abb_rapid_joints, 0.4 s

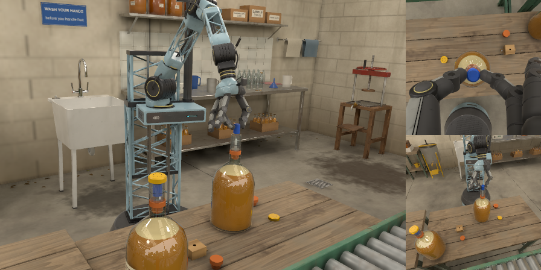R joints -36 29 -40 99 -146 -37 -117, 824 84 1119, 41 5 -91, 11 -99 0, 20, tips 0 -23 175, 30 103 173, 0 20 177, -30 95 176. Torso joints 515. Camera 2020 -551 1428, -89 37 -26, 38 93 4
MoveAbsJ [-35.6,29.5,-39.6,99.1,-146.1,-36.6,-116.5], vmax, fine, tool0;
g_MoveTo 20.4;
Set_thumb [0.0,-23.3,175.4];
Set_index [30.3,102.8,173.5];
Set_middle [0.0,20.4,177.5];
Set_ring [-30.3,94.9,176.3];
Set_torso [514.9];

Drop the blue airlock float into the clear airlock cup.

MoveAbsJ [-34.7,30.3,-38.3,100.3,-144.8,-34.6,-117.9], vmax, fine, tool0;
g_MoveTo 5.7;
Set_thumb [0.0,-18.3,174.1];
Set_index [30.3,107.0,170.3];
Set_middle [0.0,12.8,174.6];
Set_ring [-30.3,95.7,175.8];
